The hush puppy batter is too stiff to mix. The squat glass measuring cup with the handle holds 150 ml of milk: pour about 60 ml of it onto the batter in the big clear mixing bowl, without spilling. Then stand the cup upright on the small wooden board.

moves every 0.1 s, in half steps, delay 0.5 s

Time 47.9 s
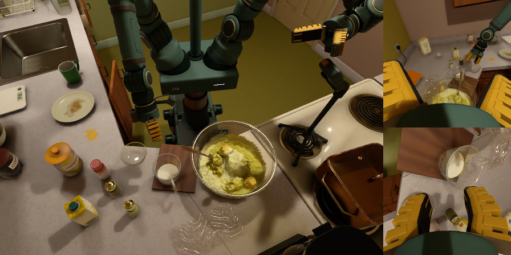C555 R469657352516590459537456418046e452552430 L578583372412512453459530586087e590552469

hold
hold
hold
hold
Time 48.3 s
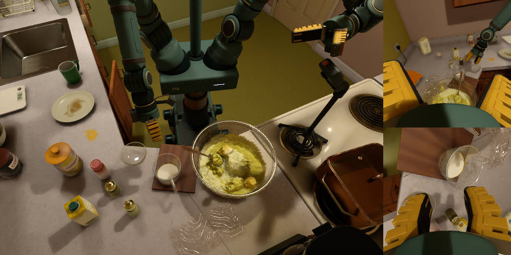C555 R469657353516590459537456418046e452552430 L578583372412512453459530586087e590552469

hold
hold
hold
hold
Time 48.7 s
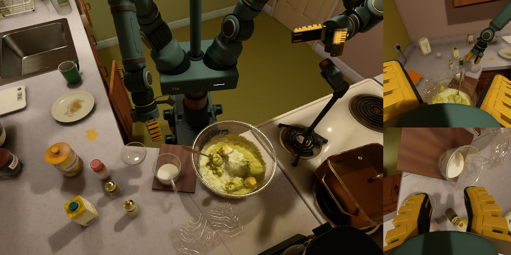C555 R469657353516590459537456418046e452552430 L578583372412512453459530586087e590552469

hold
hold
hold
hold
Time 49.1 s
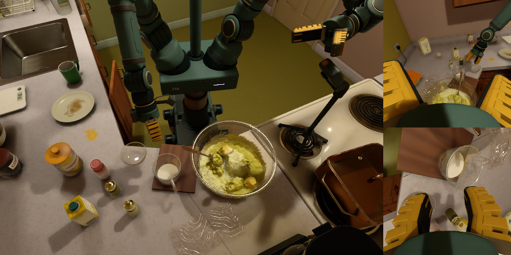C555 R469657353516590459537456418046e452552430 L578583372412512453459530586087e590552469

hold
hold
hold
hold
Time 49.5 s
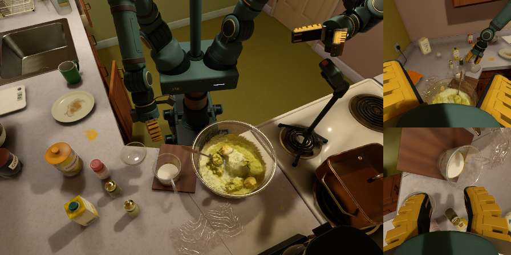C555 R469657353516590459537456418046e452552430 L578583372412512453459530586087e590552469

hold
hold
hold
hold
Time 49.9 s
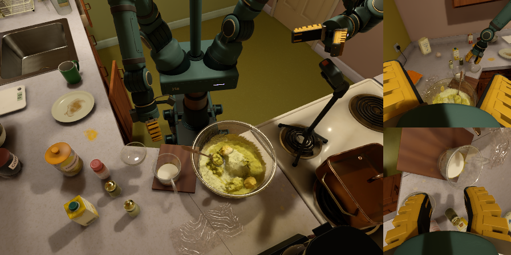C555 R469657353516590459537456418046e452552430 L578583372412512453459530586087e590552469

hold
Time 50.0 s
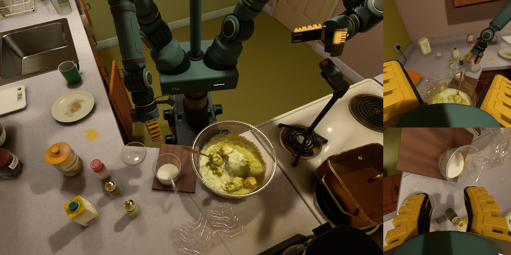C555 R469657353516590459537456418046e452552430 L578583372412512453459530586087e590552469

hold
hold
hold
hold
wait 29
done
